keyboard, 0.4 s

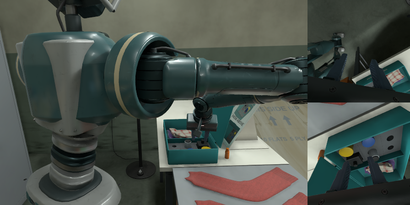R 179 376 755, 6 88 47, -99 -2 16, 38. L -233 184 940, 0 100 0, 72 0 69, 50. Base. Camera 1309, -1 28 96, 100 3 0

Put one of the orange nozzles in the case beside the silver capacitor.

R> d35 f4 s50 i2 q16 l1 z3
